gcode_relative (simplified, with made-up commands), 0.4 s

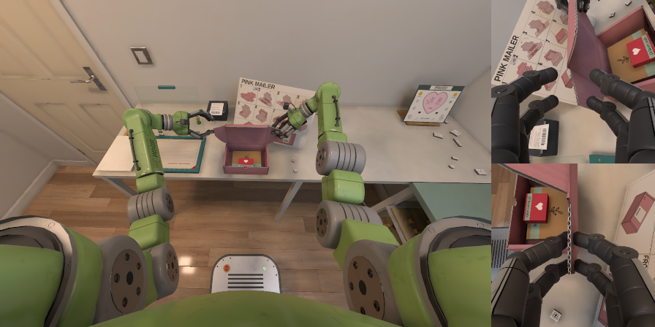R 663 -141 163, -1 64 -77, 100 -1 -2, 0, tips 19 -7 146, 18 6 146, -18 6 146, -18 -7 146. L 636 156 233, 36 -83 -42, -72 4 -70, 34, tips 18 25 146, 18 -25 146, -18 -25 147, -18 25 147. Base. Head 0 56. Camera 107 1 719, 56 0 -83, 0 -100 0

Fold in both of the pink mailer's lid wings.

T1 G91 G1 X0.0 Y0.0 Z0.0 A0.0 B0.0 C0.0 S0.3
T2 G91 G1 X12.8 Y12.5 Z-1.2 A10.5 B25.6 C7.2 S34.0
